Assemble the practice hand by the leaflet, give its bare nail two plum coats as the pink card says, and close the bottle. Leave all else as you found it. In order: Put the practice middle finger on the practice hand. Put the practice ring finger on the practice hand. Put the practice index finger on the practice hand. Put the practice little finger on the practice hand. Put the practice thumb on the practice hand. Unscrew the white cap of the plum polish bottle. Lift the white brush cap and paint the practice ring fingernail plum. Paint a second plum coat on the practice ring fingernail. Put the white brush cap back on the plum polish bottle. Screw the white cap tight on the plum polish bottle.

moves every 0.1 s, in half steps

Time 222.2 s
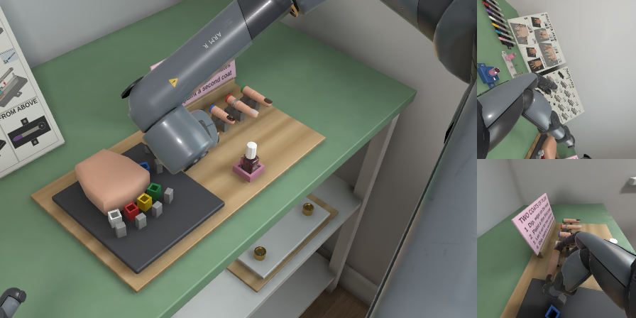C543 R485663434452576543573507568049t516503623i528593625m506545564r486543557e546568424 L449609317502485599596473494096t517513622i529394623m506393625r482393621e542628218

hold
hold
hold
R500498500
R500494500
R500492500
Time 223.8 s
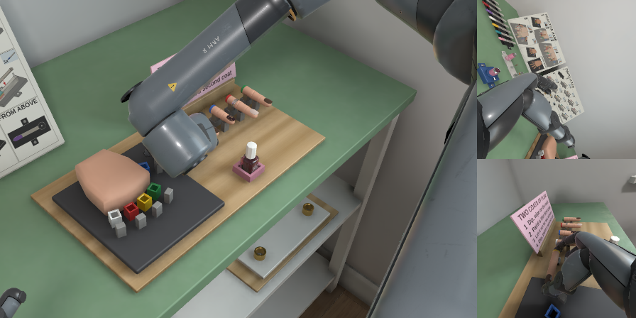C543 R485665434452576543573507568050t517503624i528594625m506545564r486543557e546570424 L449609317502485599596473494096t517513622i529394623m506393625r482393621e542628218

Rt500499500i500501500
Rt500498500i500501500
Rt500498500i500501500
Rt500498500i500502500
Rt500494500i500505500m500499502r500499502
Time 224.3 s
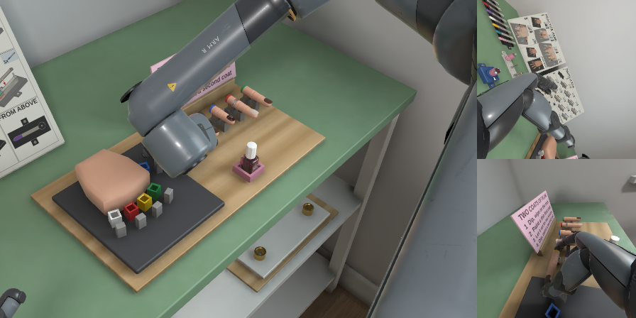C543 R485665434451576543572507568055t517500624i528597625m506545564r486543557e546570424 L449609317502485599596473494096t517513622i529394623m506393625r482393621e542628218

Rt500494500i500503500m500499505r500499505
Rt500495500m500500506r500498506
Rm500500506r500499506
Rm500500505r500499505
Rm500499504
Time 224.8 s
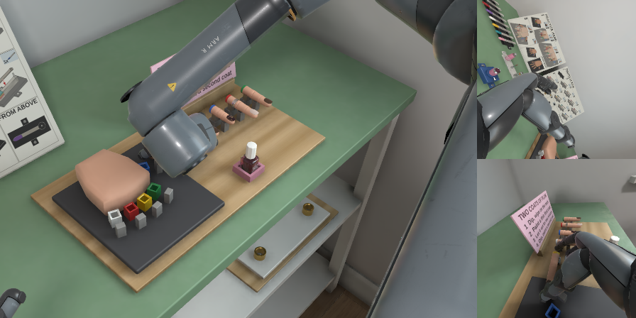C543 R485665434451576543572507568062t517493624i528599625m506544572r487540565e546570424 L449609317502485599596473494096t517513622i529394623m506393625r482393621e542628218

R502498500m500500503
R502486500
R500474500
R500468500
R500470500
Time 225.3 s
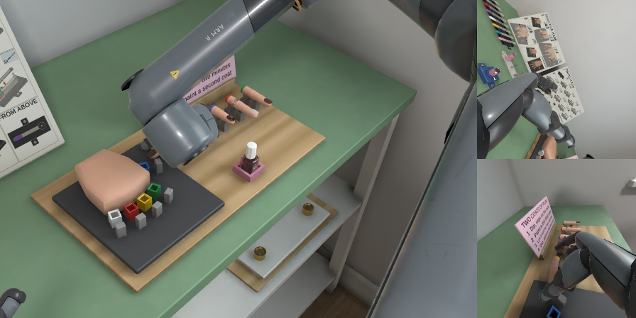C543 R485660434451576543572508569062t517494624i528599625m506544575r487540566e547567425 L449609317502485599596473494096t517513622i529394623m506393625r482393621e542628218

R500482500
hold
hold
R500500500500502500500i500498501
R500496500500508500500t500505500i499492501
R498490500498518500500t500511500i499487500
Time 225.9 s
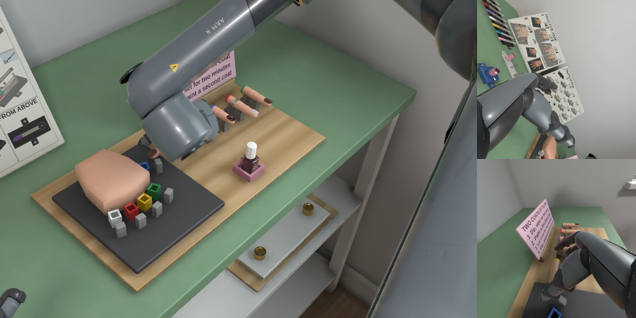C543 R485657434453576544574508566059t517495624i528596625m506544575r487540566e548565425 L449609317502485599596473494096t517513622i529394623m506393625r482393621e542628218

R498490498496526499500t500511500
R498494498494532499500t500509499i499491499
R498496500494536499500t500510500i499489500
R498496500494536499500t500510500i499487500
R498498498494534499500t500510500i499488500
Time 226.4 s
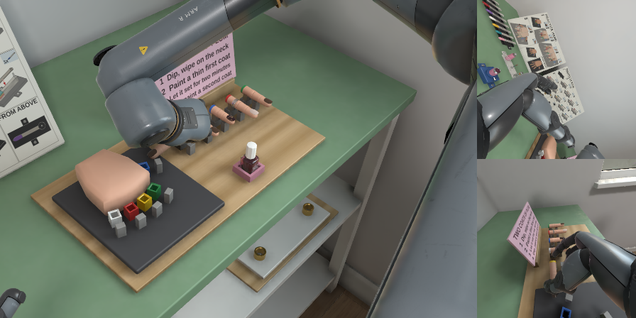C543 R485656434468579553591510541032t517512624i526577625m506544575r487540566e543569423 L449609317502485599596473494096t517513622i529394623m506393625r482393621e542628218

R498498498494534499500t500508500i499490500
R496498499494536499500t500507500i500495500
R496498499494536499500t500508500i500496500
R498500500494534501500t500501499i500496499
R498500500494534501500t500505498i499492498m500500498r500500498
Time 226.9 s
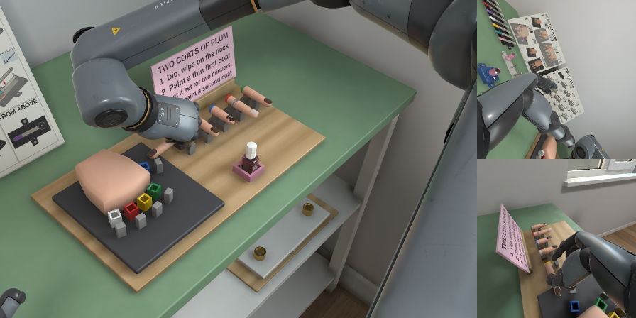C543 R485655434487582555599511508016t517523624i525566625m506544575r487540566e538573420 L449609317502485599596473494096t517513622i529394623m506393625r482393621e542628218

R500500502493536503500t500503500i500501500m500499500r500500501
R500500500495534503500t500504500i500499500r500500501
R498498502495534503500t501507499i500495499m500500498r500500498
R498498502496536501500t500499500i500501500m500501500r500500501
R498500502494534501500t500499501i501504501r500500501
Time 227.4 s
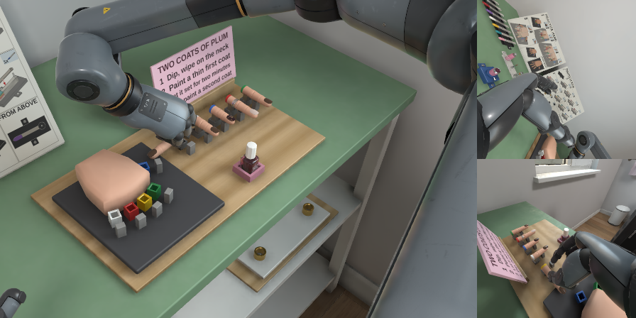C543 R486655434504585552595512473007t517529623i525561623m506544573r487540565e535577418 L449609317502485599596473494096t517513622i529394623m506393625r482393621e542628218

R498500502493534503500m500500502
R498500502495534505500
R500500500497534506500
R500500500497534504500
R500500502497536504500
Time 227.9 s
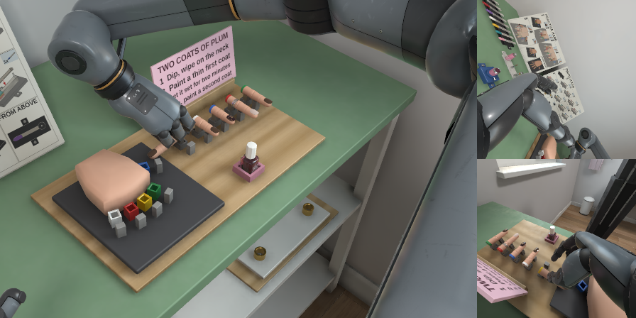C543 R486655434516588545583513445012t517526624i525566625m506544575r487540567e533581416 L449609317502485599596473494096t517513622i529394623m506393625r482393621e542628218

R498500502497536506500
R500502502497534506500
R500502502497534506500
R500504502497534506500
R500506502497528504500
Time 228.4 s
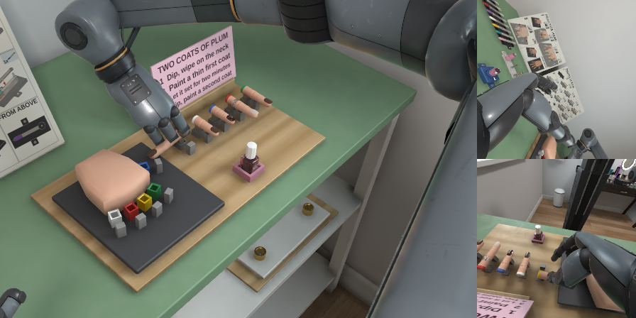C543 R486656434527590534556515419012t517526624i525566625m506544575r487540567e533584415 L449609317502485599596473494096t517513622i529394623m506393625r482393621e542628218

R500506502497520504500
R500504500498512502500
R500502500500504500500
hold
hold
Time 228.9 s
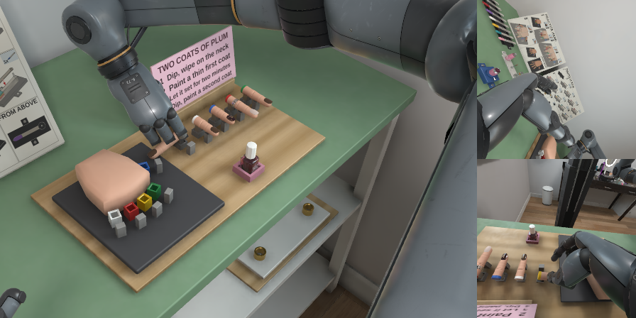C543 R486657434529591530547514413012t517526624i525566625m506544575r487540567e533585415 L449609317502485599596473494096t517513622i529394623m506393625r482393621e542628218

hold
hold
hold
R499506508507502495500
R495516515512502492500
R494522513510502491500
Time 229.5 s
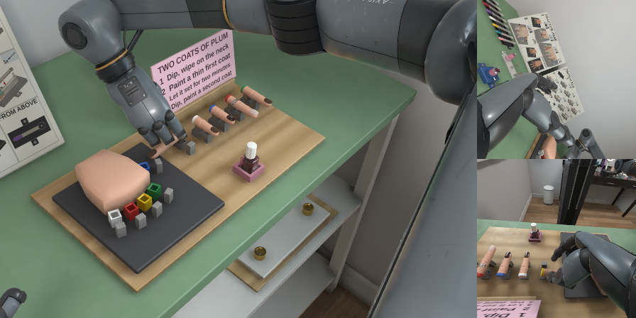C543 R486659436532588534547516413012t517526624i525566625m506544575r487540567e530586412 L449609317502485599596473494096t517513622i529394623m506393625r482393621e542628218

R496526510507502493500
R499528506
R500524502
R500514500
hold
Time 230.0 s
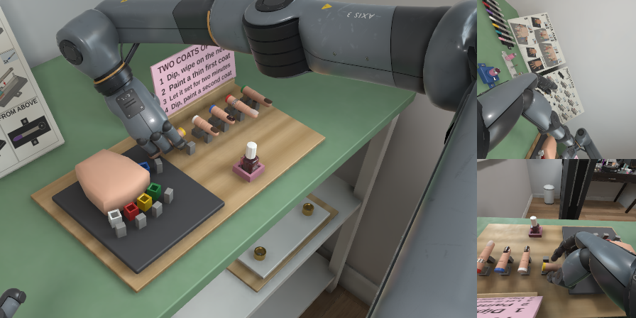C543 R485665437535586536547517413012t517526624i525566625m506544575r487540567e524590405 L449609317502485599596473494096t517513622i529394623m506393625r482393621e542628218

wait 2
Rt500504500i500498500
Rt500507500i500496500
Ri500496500
Rt500506500i500496500
Rt500505500i500496500
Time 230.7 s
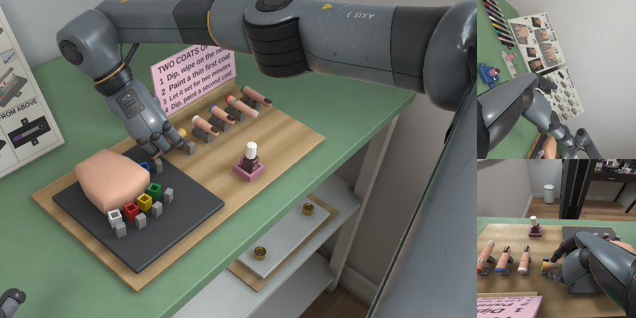C543 R485665437535586536547517413004t517533624i525562625m506544575r487540567e524590405 L449609317502485599596473494096t517513622i529394623m506393625r482393621e542628218

Rt500501500i500499500
Rt500506498i499495498m500500499r500500499
Rt501511496i499489496m500500497r500500497
Rt502515494i499486494
Rm500500497r500500497
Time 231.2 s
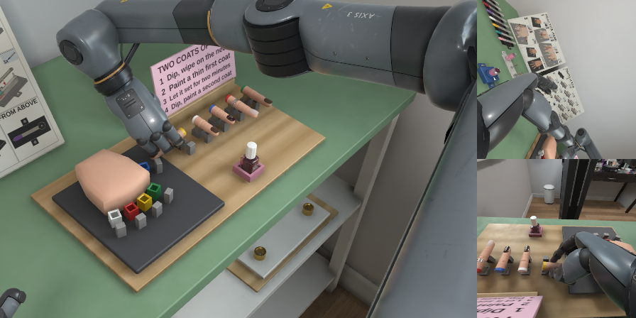C543 R485665438535586537547518413001t516535623i525560624m506544573r487540564e524590405 L449609317502485599596473494096t517513622i529394623m506393625r482393621e542628218

R498500500t502515495i499486495m500500497r500500497
Rm500500497r500500497
Rm500500497r500500497
Rt503515495m500500497r500500497
R500498500
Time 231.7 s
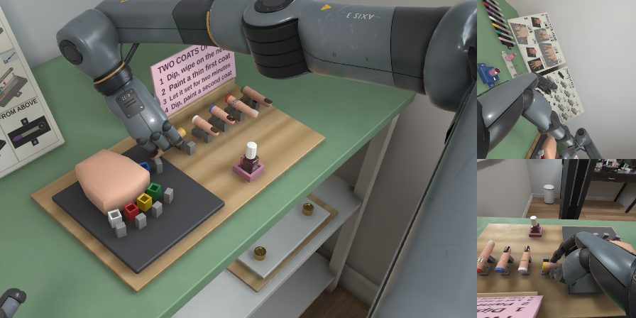C543 R485665438535586536547517413000t516535623i525560624m506544568r487540560e524590404 L449609317502485599596473494096t517513622i529394623m506393625r482393621e542628218

R500488500m500500497r500501498
R500474498500498500500
R503460496500488500500
R505452495498478500500t505514495m500501498r500501499
R506456489496470499500
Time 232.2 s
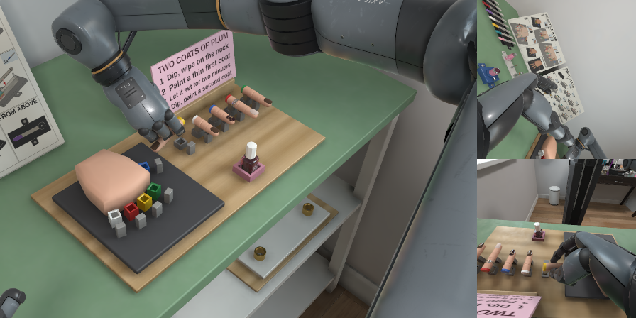C543 R485657437531586539555517418000t515535623i525560624m506544565r487542558e529585412 L449609317502485599596473494096t517513622i529394623m506393625r482393621e542628218

R507464481496466497500
R506474477496466497500
R504482474494466497500
R505490470494466499500e510478512
R505494468496466499500e507472509
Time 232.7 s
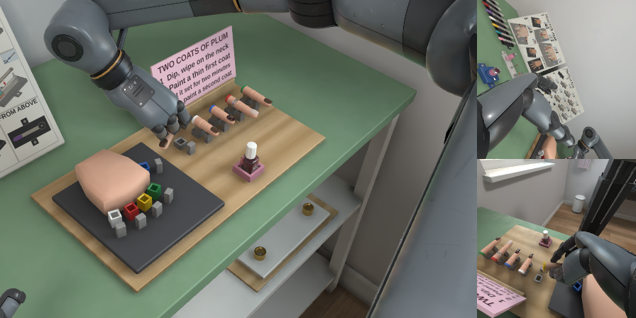C543 R486650430518588544579514440001t516535623i525560624m506545564r487542557e535578417 L449609317502485599596473494096t517513622i529394623m506393625r482393621e542628218

R503496468496466499500e505478507
R503498468496466499500e505486507
R503500470496466497500e501482504 Le498502498
R503500470496466497500e494472499
R503500470494466499500
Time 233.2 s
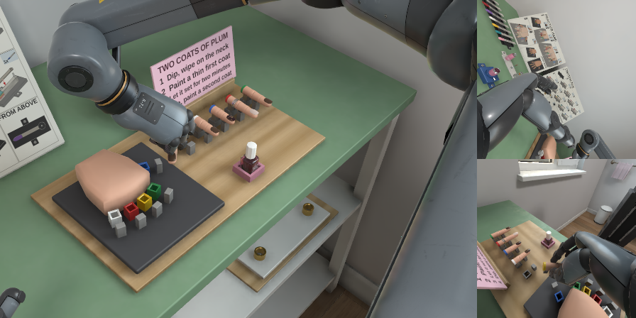C543 R486650422504589546595512470001t516535623i525560624m506545564r487542557e535571419 L449609317502485599596473494096t517513622i529394623m506393625r482393621e542628218

R505500470494466499500
R503498470496466499500
R503500468496466499500
R503500468496468497500
R503498470496466497500
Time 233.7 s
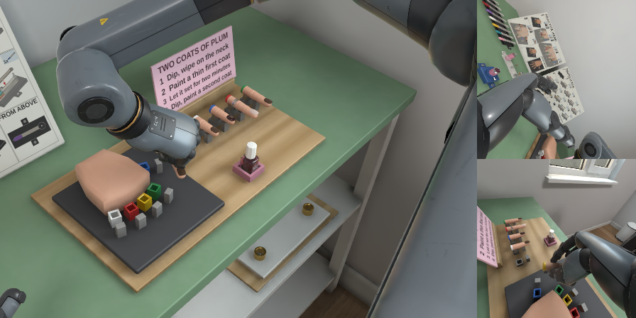C543 R487650414491591541599511498001t516535623i525560624m506545564r487542557e536568419 L449609317502485599596473494096t517513622i529394623m506393625r482393621e542628218

R503498470494466499500
R503500470494466499500
R503500470496466499500
R501500470496466499500
R497504469496466499500
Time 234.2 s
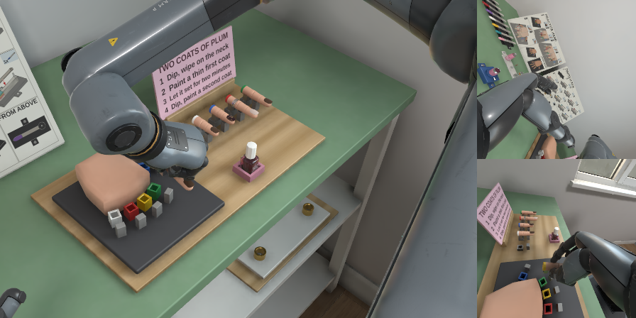C543 R487650404478592532594510534001t516535623i525560624m506545564r487542557e537565420 L449609317502485599596473494096t517513622i529394623m506393625r482393621e542628218

R493508470496468499500
R486512475496474499500
R481514483498478500500
R478514486498484500500
R479514490498490500500
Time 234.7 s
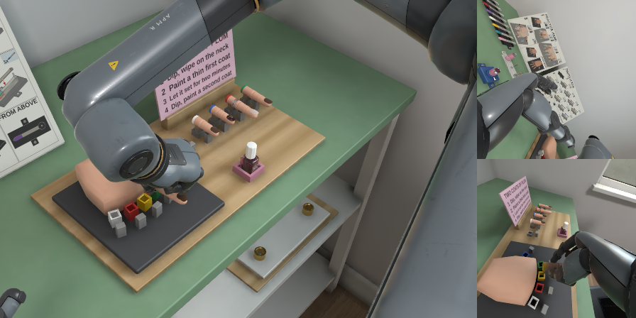C543 R483654398472593523583511555001t516535623i525560624m506545564r487542557e533566418 L449609317502485599596473494096t517513622i529394623m506393625r482393621e542628218

R488508496500494500500
hold
hold
hold
hold
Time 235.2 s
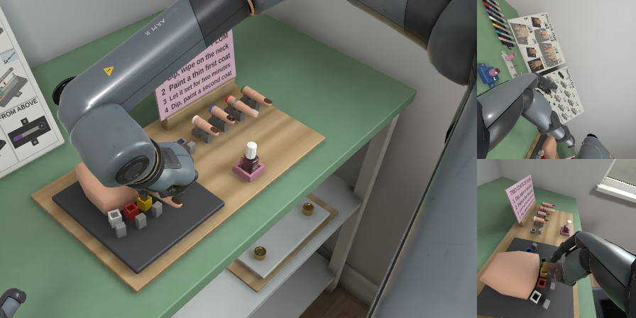C543 R481655397472593523581511557001t516535623i525560624m506545564r487542557e532567417 L449609317502485599596473494096t517513622i529394623m506393625r482393621e542628218

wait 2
R502502502
R501504506498502502500
R501504508496502501500t505514496i499486495r500501499
R501506506496500501500
R501508504498500502500
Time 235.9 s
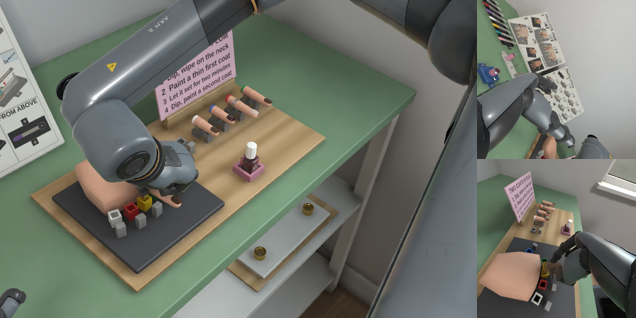C543 R481655399471593521582513556001t517535623i525560624m506545564r486543557e534567418 L449609317502485599596473494096t517513622i529394623m506393625r482393621e542628218

R500506502
R500506500
R500506500
R500508500
R498512502
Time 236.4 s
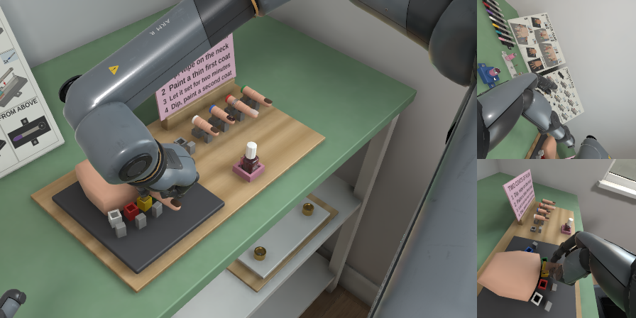C543 R481657399471593521582513556001t517535623i525560624m506545564r486543556e534568418 L449609317502485599596473494096t517513622i529394623m506393625r482393621e542628218

R498512502
R500510500
R500510500
R500510500
R500510500
